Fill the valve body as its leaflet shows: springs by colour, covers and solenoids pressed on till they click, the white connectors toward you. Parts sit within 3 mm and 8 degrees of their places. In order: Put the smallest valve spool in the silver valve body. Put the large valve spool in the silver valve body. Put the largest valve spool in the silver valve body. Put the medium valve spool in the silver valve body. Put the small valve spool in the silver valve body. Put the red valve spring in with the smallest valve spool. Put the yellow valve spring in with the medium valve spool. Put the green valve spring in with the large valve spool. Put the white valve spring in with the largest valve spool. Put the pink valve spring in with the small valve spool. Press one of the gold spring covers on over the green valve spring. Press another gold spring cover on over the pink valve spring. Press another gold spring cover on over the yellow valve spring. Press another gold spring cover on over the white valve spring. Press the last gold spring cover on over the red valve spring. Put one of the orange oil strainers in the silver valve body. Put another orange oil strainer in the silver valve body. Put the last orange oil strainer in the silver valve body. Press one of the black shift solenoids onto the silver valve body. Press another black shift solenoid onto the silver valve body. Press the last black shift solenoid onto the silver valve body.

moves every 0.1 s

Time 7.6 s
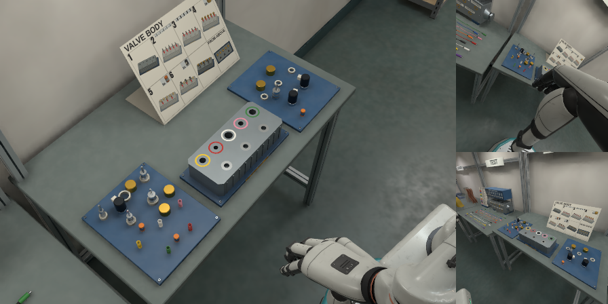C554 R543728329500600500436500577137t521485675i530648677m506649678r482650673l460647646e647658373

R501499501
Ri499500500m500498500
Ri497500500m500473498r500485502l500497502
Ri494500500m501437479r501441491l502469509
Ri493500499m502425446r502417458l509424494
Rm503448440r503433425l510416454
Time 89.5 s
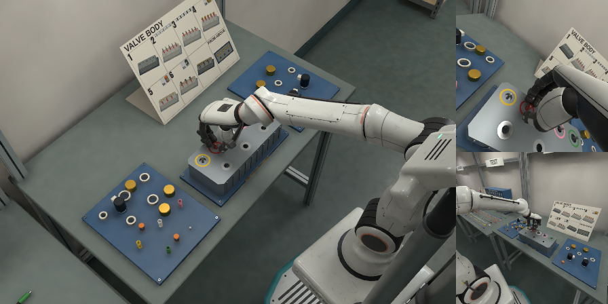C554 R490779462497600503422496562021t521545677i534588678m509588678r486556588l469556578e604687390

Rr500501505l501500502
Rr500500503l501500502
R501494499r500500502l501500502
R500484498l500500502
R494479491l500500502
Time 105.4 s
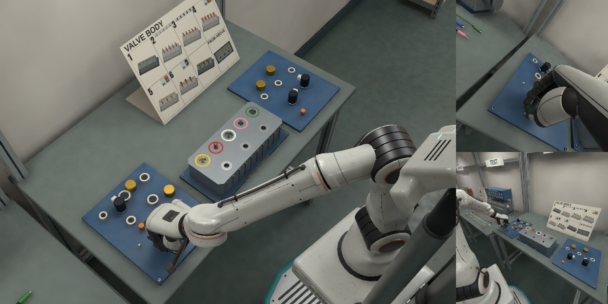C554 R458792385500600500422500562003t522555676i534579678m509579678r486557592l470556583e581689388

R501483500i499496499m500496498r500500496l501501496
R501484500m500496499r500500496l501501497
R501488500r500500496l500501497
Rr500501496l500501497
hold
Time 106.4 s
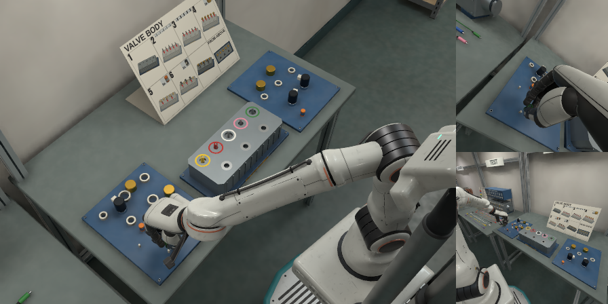C554 R458785385500600500422500562002t522555676i534578678m509578678r486559582l469559574e583689388

R509481514
R516479526
R521484536501500500500
R524488544
R526491545501501500500
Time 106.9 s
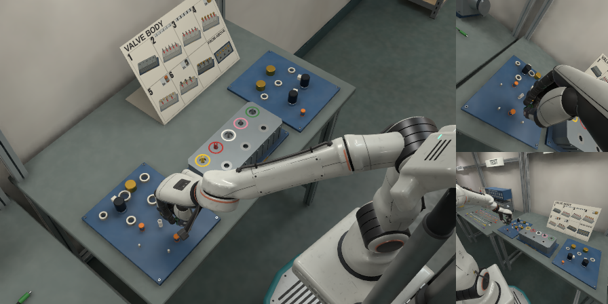C554 R466776401499600500422499562002t522555676i534578678m509578678r485559582l469559574e596687392

R526493545
R526494545502500500500
R526495545
R526495546
R526495546502501500500
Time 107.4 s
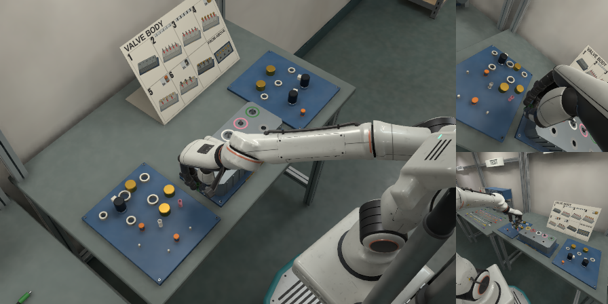C554 R480774425499600502422498562002t522555676i534578678m509578678r485559582l469559574e609687391

R526494546
R526494545
R526495546502500500500
R526495546
R527494546502501500500
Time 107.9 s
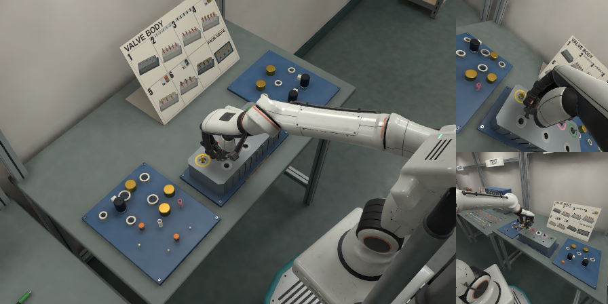C554 R493771451498600503422497562002t522555676i534578678m509578678r485559582l469559574e614688386

R526494546502501500500
R526495546
R526495546502500500500
R526495545
R526495546
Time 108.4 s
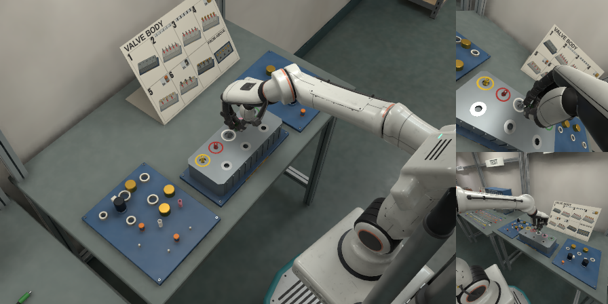C554 R507768476498600505422495562002t522555676i534578678m509578678r485559582l469559574e609688384

R525496544502501499500
R524499542
R522502538
R516506527502500500500
R510510516
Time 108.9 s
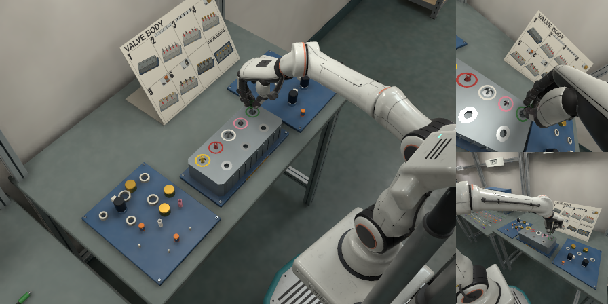C554 R518769497498600506422495562002t522555676i534578678m509578678r485559582l469559574e602687391

R505507506
R502502502
hold
Rt501505499m500496498r500501499
hold
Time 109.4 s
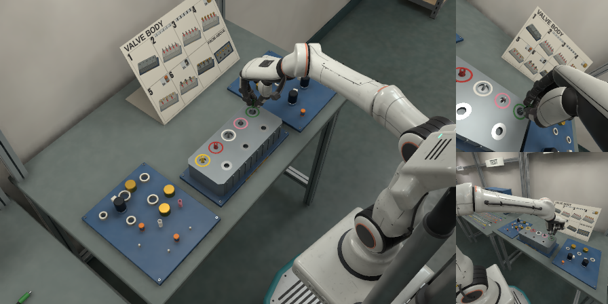C554 R519771499498600507422494562002t522555676i534578678m509578678r486560582l469559574e602687391

hold
R500500499
hold
R500499499
hold
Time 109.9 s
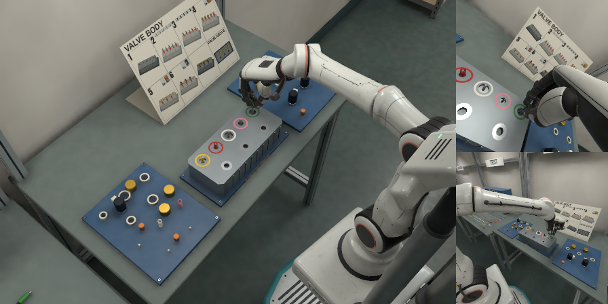C554 R519771499498600507422494562002t522555677i534578678m509577677r486560581l469559574e602687391

hold
hold
R500501500498500500500
R500502501496500499500
R500503501
R500503500
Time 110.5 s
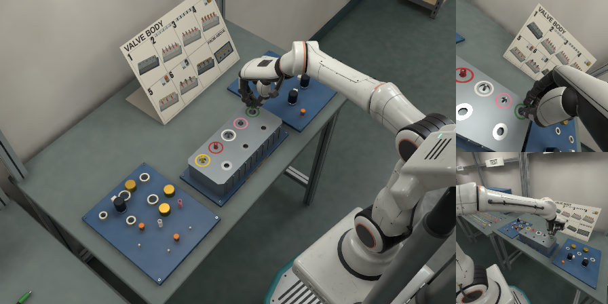C554 R519772499499600504422497563002t522555677i534578678m509577677r486560581l469559574e601687393

R500503499
R501504499
hold
hold
R500499500
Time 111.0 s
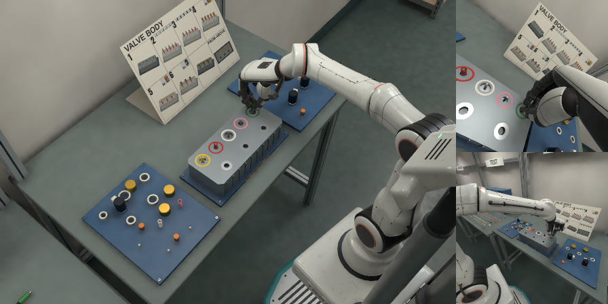C554 R519773499499600504422497563002t522555677i534578678m509577677r486560581l469559574e600687394

hold
R501500500
R501504500
R501509500
R500512499
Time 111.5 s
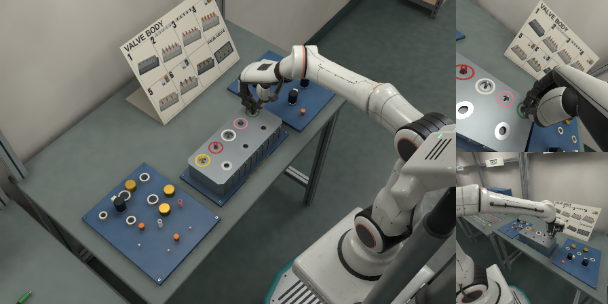C554 R519776499499600504422497563002t522555677i534578678m509577677r486560581l469559574e600687394

R501511499t499505498m500498498
R501507500
R501504500
hold
hold
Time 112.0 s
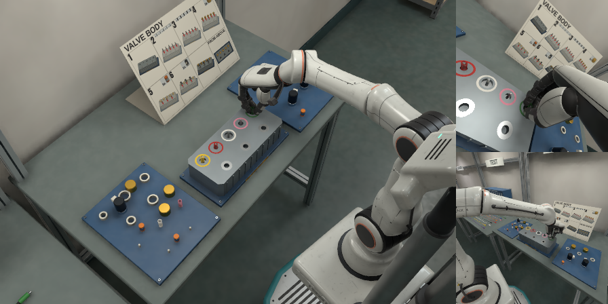C554 R519779499499600504422497563002t522555676i534578678m509578677r486560581l469559574e600687395

hold
Rt500503500i499498500m500499500
Rt500501500i500499500m500499500
Rt500499500i500501500m500501500
Rt500498499i500502499m500502499
Rt500498500i500503500m500503500
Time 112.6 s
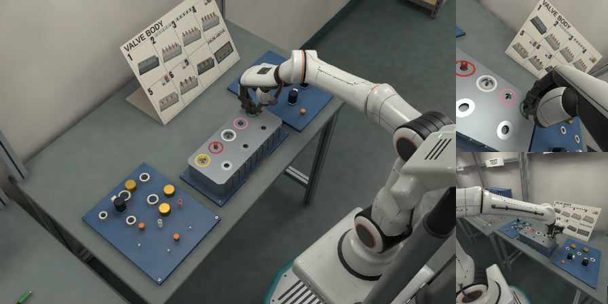C554 R519779499499600504422497563005t522553676i534580678m509579677r486560581l469559574e600687395

Rt500497500i500503500m500503500
Rt500493500i500507500m500508500r500498503l500499502
Rt500493500m500507501r500498506l500500505
Ri500505500r500499505l500499505
Rr500500503
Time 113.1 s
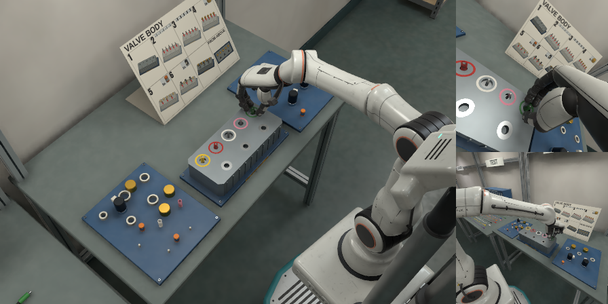C554 R519779499499600504422497563021t521545676i534588678m509588678r486558587l469558578e600687395

R500495499r500500503l500500502
R498486497l500500502
R492481488500498500500r500500503l500500502
R482485475499496500500r500500503l501500502
R475490466500494500500r500500503l501500502
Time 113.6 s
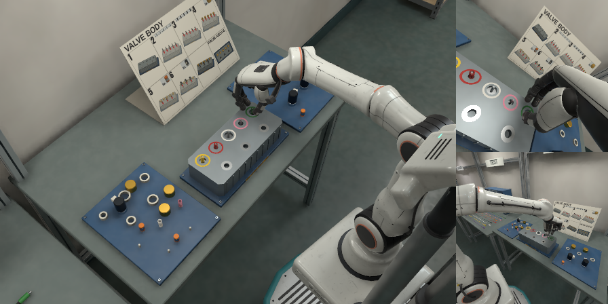C554 R515773493499600504420497560022t522545676i534588678m509588678r486558591l469557581e601687392

R471494461500493500500
R470496459499492500500r500499502l500499501
R469497458498491500500
R470498459499490501500l501499501
R469498458499489501500l501499501
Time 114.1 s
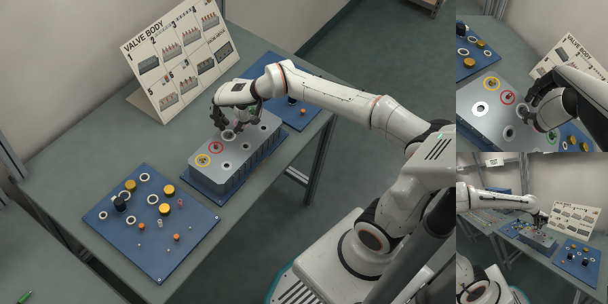C554 R498771471499600504412498547022t522545676i534588678m509588678r486557594l469556584e605687389

R470498459499489501500
R470497459498489501500
R470497459498489501500
R470498459498489501500
R469498459498488500500
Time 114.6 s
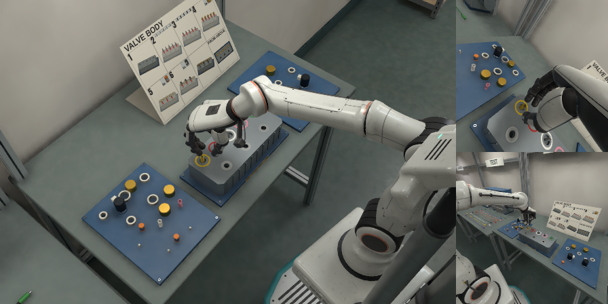C554 R482770448499600503404499528022t522545676i534588678m509588678r486557594l470556584e603687391

R469498459499488500500
R469498459499489501500
R470498460498490501500
R470498460498490501500
R470500459498490501500
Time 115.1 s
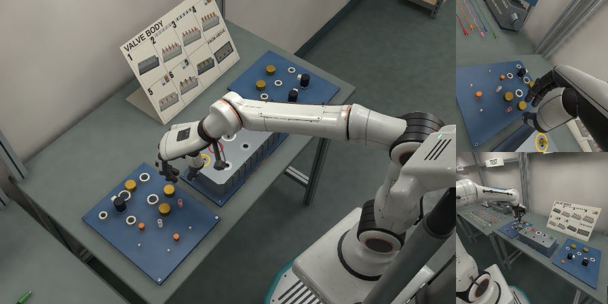C554 R465769426500600502400500508022t522545676i534588678m509588678r486557594l470556584e595687394

R471506460498490501500
R472515462499491501500
R477524469499492501500
R484532478498493501500
R491533488499495501500
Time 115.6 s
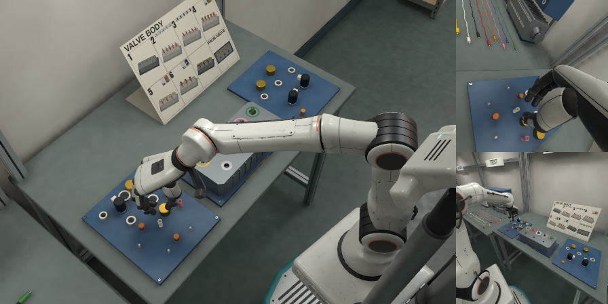C554 R452777408501600501400501492022t522545676i534589678m509588678r486557594l470556584e582689396

R497529495499498502500
R500518499
R501508501499500501500
hold
hold
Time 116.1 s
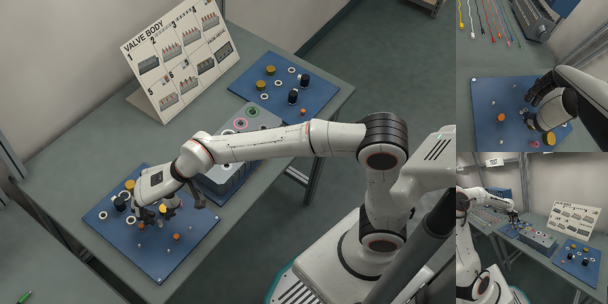C554 R450788405500600500401500489022t522545676i534588678m509588678r486557594l470556584e579690396

hold
hold
hold
R502499501
hold
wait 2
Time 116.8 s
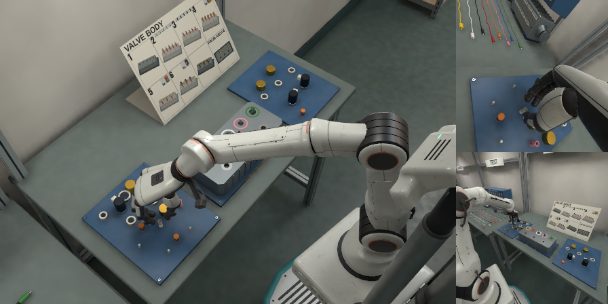C554 R450788406500600500401500489022t522545676i534588678m509588678r486557594l470556584e579690396

R501505500
R501510500
R501512500
R501511500
R501510500
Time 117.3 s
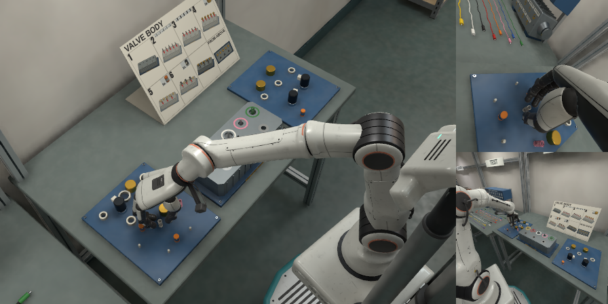C554 R450794406500600500401500489022t522545676i534588678m509588678r486557594l470556584e577690397

R501507500
hold
hold
hold
Rt500504500i500496500m500495500
hold
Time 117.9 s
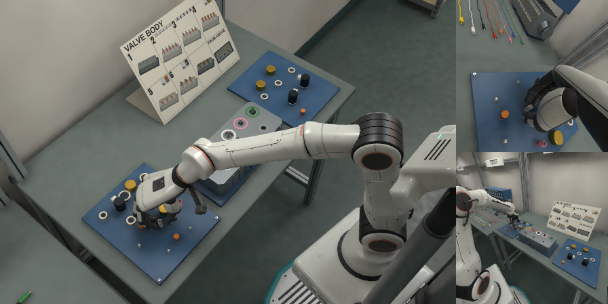C554 R450795406500600500401500489020t522546676i534588678m509587678r486557594l470556584e576691397

Rt500504500i500496500m500495500
Rt500504500i500496500m500495500
Rt500504500i500496500m500495500
Rt500504500i500495500m500495500
Rt499504500i500495500m500495500
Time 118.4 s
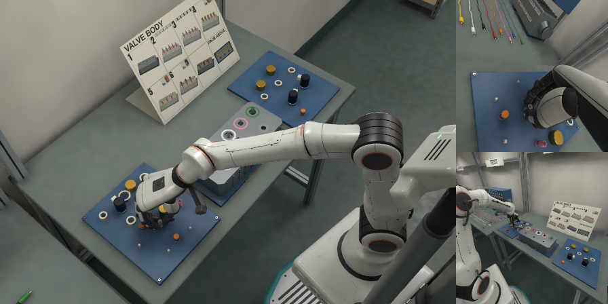C554 R450795406500600500401500489006t522552677i534580678m509578678r486557594l470556584e576691397

Rt499504500i500495500m500498500
R501497500t500499500m500500499
R501492500t500504498i499499499m499497498r500500499
R501486500t501506498i499499499m499496498r500500496l501500496
R502484501i499500499m500497499
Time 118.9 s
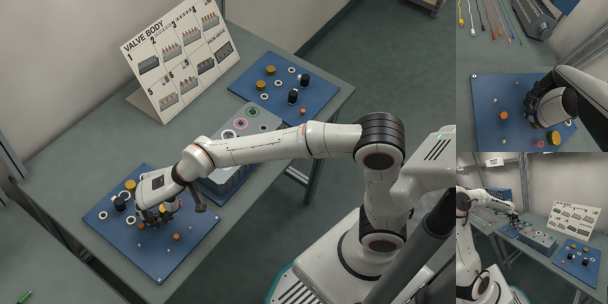C554 R450793406500600500401500489003t521553676i534578678m509577678r486557593l470556584e578690397

R501483501t500504499i499498499r500500496l501501496
R501483500m500499500r500501496l500501497
R501487500l500501497
hold
Rr500502498
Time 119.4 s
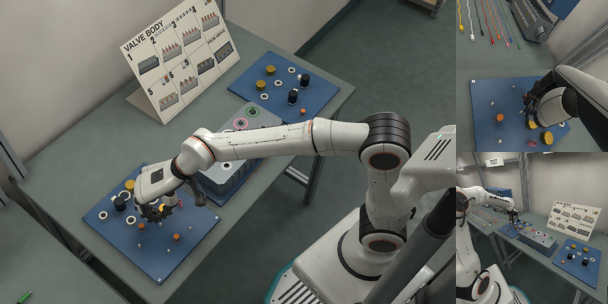C554 R450785406499600500401499489002t522554676i534579678m509576678r486557587l470557578e580690396

hold
hold
R505488506500502500500
R511478514500504500500
R519475525500508501500
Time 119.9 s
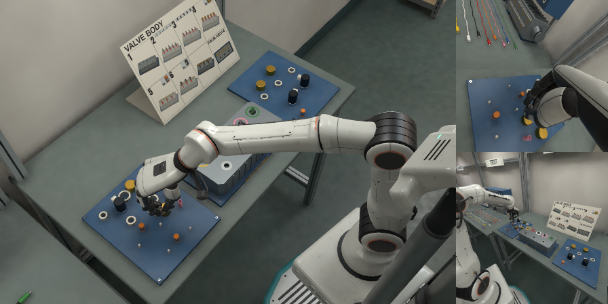C554 R453780410499600500400499493002t522554676i534579678m509576678r486559585l470557577e583689396

R527479535500511500500
R531483540500513500500t500504499i499496499m500498499r499500499l500500499
R532486543501514499500t500505499r499500498l500501498
R532489543501515499500r499501497
R532490544500516499500l501501498
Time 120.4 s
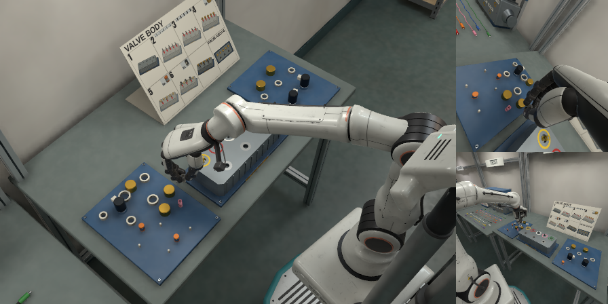C554 R469772432498600500402498520002t522554677i534578678m509576678r485560583l469558575e597687394

R533490544500516499500m500498499r500501498
R533490543501516499500
R533490544502516499500
R533490544501516499500
R532491543501515499500
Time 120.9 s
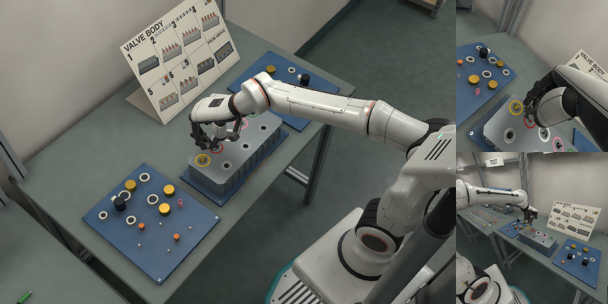C554 R486766456497600499412498548002t522554677i534578678m509576678r486560582l470559574e605687390

R532493543501514498500
R530498541501512498500
R527505537501509499500
R520513526501506499500t499506498m500498500
R511517514
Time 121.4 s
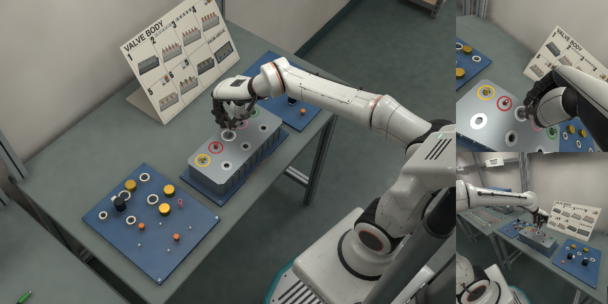C554 R499769474498600499422499562002t521555676i534578678m509576678r486560582l470559574e605687389

R504512505502501499500
Rt499504499
Rt499503499m500498499r500500501l500500501
Rl500499502
Rr500499502
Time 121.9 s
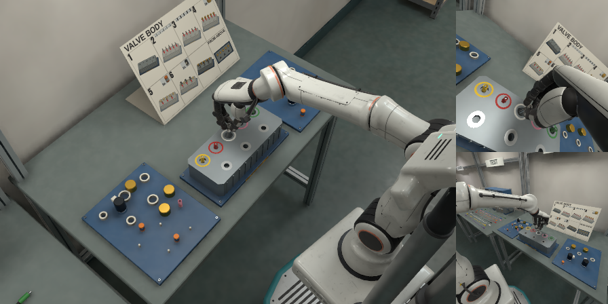C554 R500771475499600501422498563002t521554677i534578678m509576678r486560583l469558576e604687389

R500500499501500500500t500504499i500497499m500499499
R500501499503500500500
R500502499
R501503500
R501504500
